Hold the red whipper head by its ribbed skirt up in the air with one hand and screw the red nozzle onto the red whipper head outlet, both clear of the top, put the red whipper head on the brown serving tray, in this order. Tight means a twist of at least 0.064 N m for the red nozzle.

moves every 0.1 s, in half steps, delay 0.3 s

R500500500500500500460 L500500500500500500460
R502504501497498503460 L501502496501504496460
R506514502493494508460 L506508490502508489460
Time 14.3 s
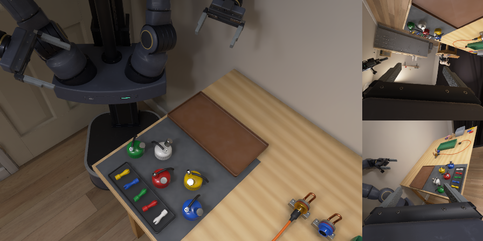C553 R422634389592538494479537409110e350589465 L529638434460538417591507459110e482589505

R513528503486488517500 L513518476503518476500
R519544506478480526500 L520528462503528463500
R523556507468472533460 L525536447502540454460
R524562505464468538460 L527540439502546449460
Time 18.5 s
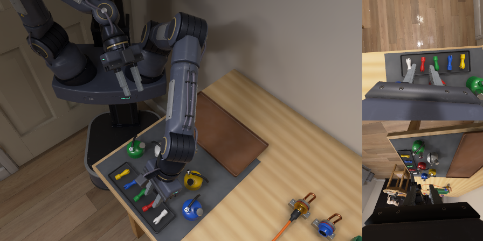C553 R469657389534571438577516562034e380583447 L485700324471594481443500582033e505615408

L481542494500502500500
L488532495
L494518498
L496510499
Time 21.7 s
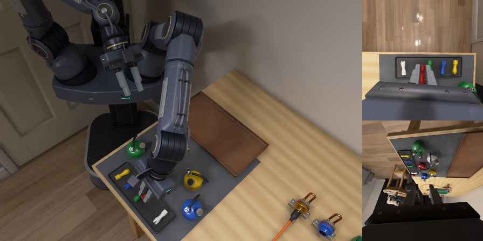C553 R469657389534571438577516562034e380583447 L479696327471594485435492576014e502612409

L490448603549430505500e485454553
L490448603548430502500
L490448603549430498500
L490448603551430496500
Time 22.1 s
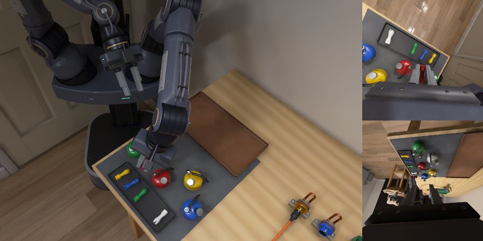C553 R469657389534571438577516562034e380583447 L477685346467594498410469532014e501601420

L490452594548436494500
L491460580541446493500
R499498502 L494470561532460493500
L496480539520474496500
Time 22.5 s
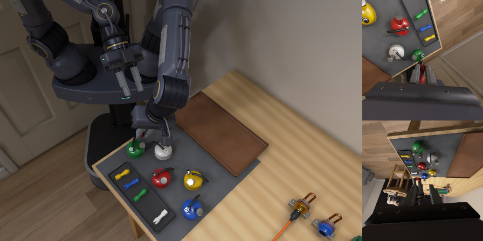C553 R469657389534571438577516562034e381583447 L475674367464592514409469472014e499593433

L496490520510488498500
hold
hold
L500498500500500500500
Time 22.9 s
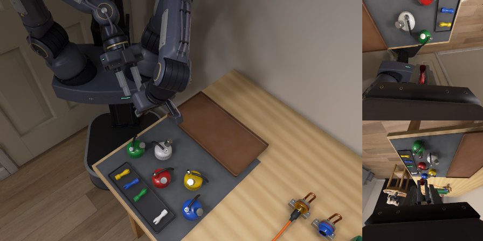C553 R469656389534571438577516562034e381583447 L474667380462590523422482440014e499589441

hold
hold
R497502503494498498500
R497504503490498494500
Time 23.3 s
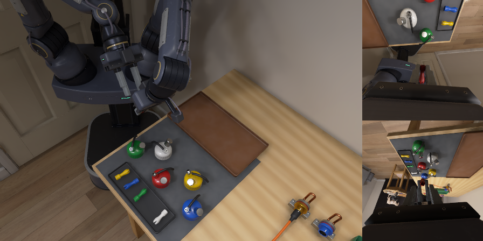C553 R469656389534571438577516562034e381583447 L474667381462589524423483439014e499589441

R497506503489498491500
R497506503491498492500
R497502503494498495500
R497500503
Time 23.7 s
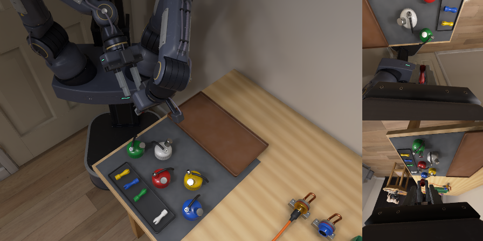C553 R469657389536568436577517562034e380583447 L474667381462589524423483439014e499589441

hold
hold
R503502497
R505508491
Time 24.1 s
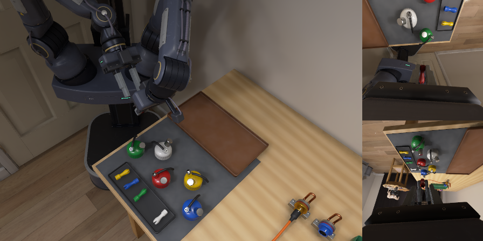C553 R469658389540563434577516562034e380583448 L474667381462589524423483439014e499589441

R507514485
R510516482
R509516484
R507514485
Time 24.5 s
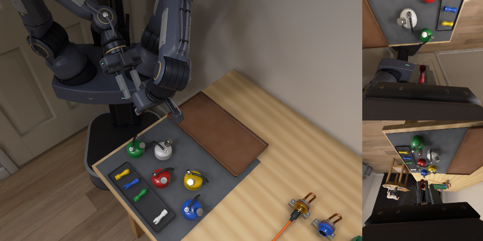C553 R470659388540563434577516562034e381583448 L474667381462589524423483439014e499589441

R506510490
R507506492
R503504497
hold
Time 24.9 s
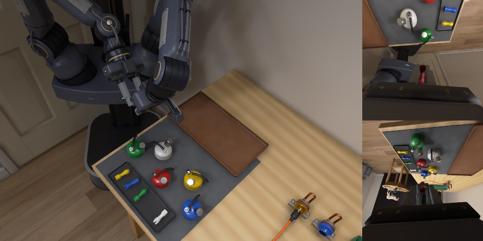C553 R472663384540564434577516562034e386583446 L474667381462589524423483439014e499589441

hold
R499498502500500500496
hold
R499498502
hold
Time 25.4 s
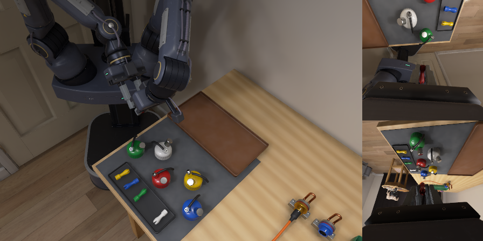C553 R472664383540563434577516562034e388584445 L474667381462589524423483439014e499589441

R499498502500500500496
hold
R499498502500500500496
hold
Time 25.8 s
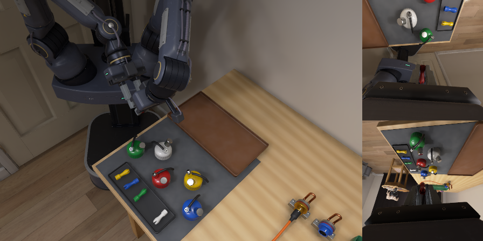C553 R472664383540564434577516562030e388584445 L474667381462589524423483439014e499589441

R497498503498500499496
hold
R500500503500500500496
hold
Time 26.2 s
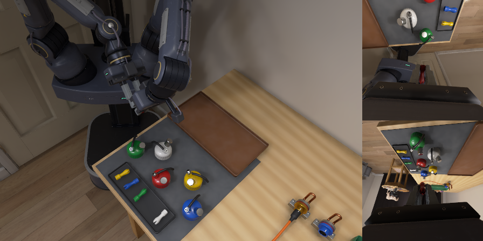C553 R472664383540564434577516562022e388584445 L474667381462589524423483439014e499589441

R499498502500500500496
R499498502
R499498502500500500496
hold
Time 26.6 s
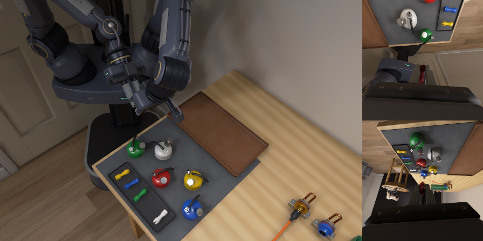C553 R472664383540563434577516562015e388584445 L474667381462589524423483439014e499589441

hold
L497500503500500500520
hold
hold
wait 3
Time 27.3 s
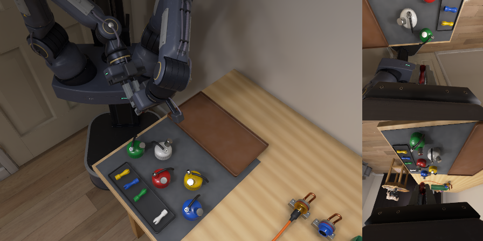C553 R472664383540564434577516562014e387584445 L474667381462589524423483439015e499589441

L502500501
L507504492
L513510482
R499500502 L520520467494506500500
R499500502499498502500 L528530455486516501500
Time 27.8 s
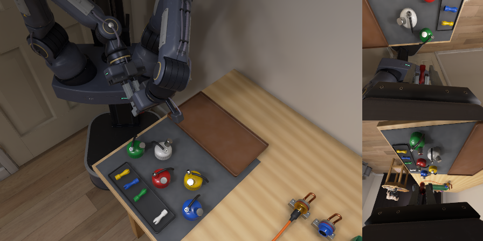C553 R472663383540564434577516562014e387584445 L474667381462589524423483439034e499589441

R499498502493484515500 L531534455472532505500
R499498502485466532500 L527534460459550507500
R499498504478448553500 L525532466448562505500
R499498502472434566500 L525532466443568501500
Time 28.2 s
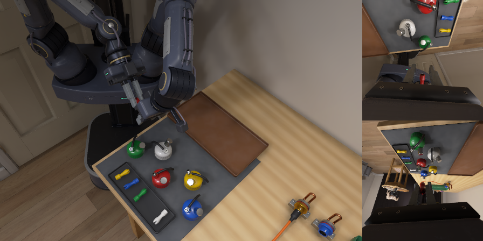C553 R472664383540564434576517562014e388584445 L478671374463590522420480443034e499592435

R499498502471426567500 L523530467444570497500
R499498502468422567500 L523532464446572493540
R499498502468420565500 L522534466448570489540
R499498502468418565500 L525538466447570488540
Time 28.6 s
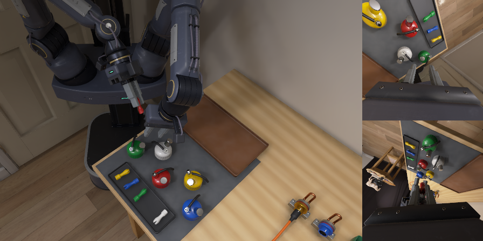C553 R472664383540568438540548578014e386584442 L484679366465594506407466490034e503593435

R499500502469418563500 L527550463451564489540
R499500502469416560500 L526558461458558490530
R499500502469414558500 L520554467468542494500
R499498502468414555500 L513540479480526496500
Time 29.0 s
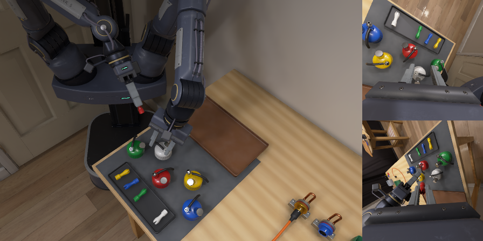C553 R472663383540573445467568566014e382585437 L489687358469594486415480549049e508594435

R499498502470412553500 L507520492490512499500
R499498502471412552500 L501504498
R499498502470410550500
R499498502468406549500
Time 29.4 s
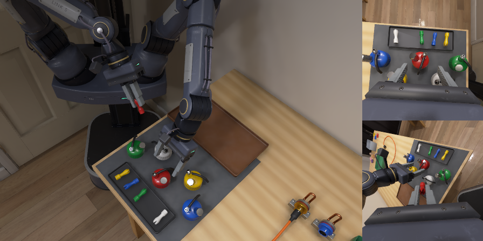C553 R473664383540578452415551512014e380587431 L494698351468591474436499577079e515599431

R499500502469408545500
R499500502472410542500
R499498502477422533500
R499498502482440524500
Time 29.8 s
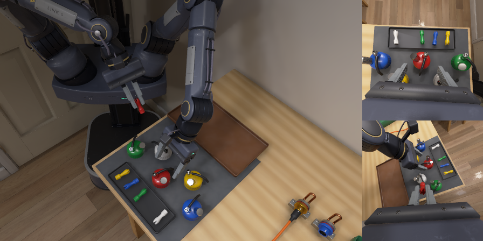C553 R473663383539584461421508439014e377591423 L494699351467590473437500578079e516600430

R499498502488466514500
hold
hold
hold
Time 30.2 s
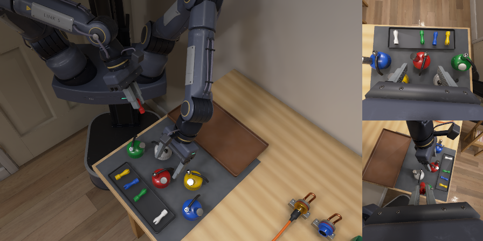C553 R473663383538586467459484410014e376594418 L494699351467591473437500578079e516600430

L495512496500502500500
L491528492
L485544487501502498500
L483548486500502497500
